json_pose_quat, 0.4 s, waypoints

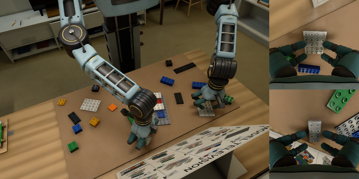R 589 -169 35, 0 0 -100, -56 83 0, 33, tips 19 -24 109, 19 25 109, -19 25 110, -19 -24 109. L 570 141 35, 0 0 -100, -37 -93 0, 35, tips 19 26 110, 19 -26 110, -19 -26 110, -19 26 110. Base. Camera 879 -294 682, -62 22 -75, 39 92 -5
{"right": {"position": [0.589, -0.169, 0.035], "rotation": [0.001, 0.292, -0.957, -0.001], "gripper": 0.033, "thumb": [0.019, -0.024, 0.109], "index": [0.019, 0.025, 0.109], "middle": [-0.019, 0.025, 0.110], "ring": [-0.019, -0.024, 0.109]}, "left": {"position": [0.570, 0.141, 0.035], "rotation": [0.000, 0.982, -0.187, -0.002], "gripper": 0.035, "thumb": [0.019, 0.026, 0.110], "index": [0.019, -0.026, 0.110], "middle": [-0.019, -0.026, 0.110], "ring": [-0.019, 0.026, 0.110]}, "base": [0.000, 0.000, 0.000]}

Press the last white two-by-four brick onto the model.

{"right": {"position": [0.584, -0.170, 0.028], "ring": [-0.019, -0.025, 0.109]}, "left": {"position": [0.569, 0.140, 0.035], "gripper": 0.036}}
